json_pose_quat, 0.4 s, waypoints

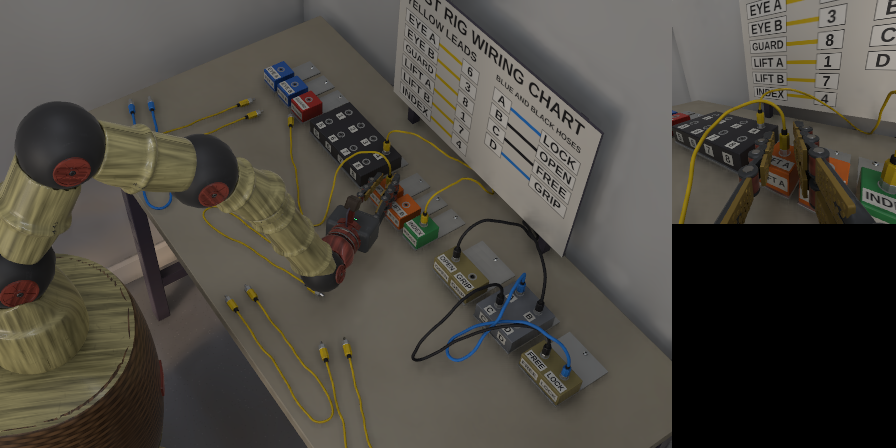R 678 362 69, 60 79 -13, 80 -60 3, 25. Base. Camera 354 -866 1502, 11 62 -78, 99 -17 1
{"arm": {"position": [0.678, 0.362, 0.069], "rotation": [0.286, -0.669, -0.345, -0.593], "gripper": 0.025}, "base": [0.000, 0.000, 0.000]}

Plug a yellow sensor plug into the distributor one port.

{"arm": {"position": [0.642, 0.314, 0.129], "rotation": [0.262, -0.646, -0.405, -0.592]}, "base": [0.001, 0.000, 0.000]}
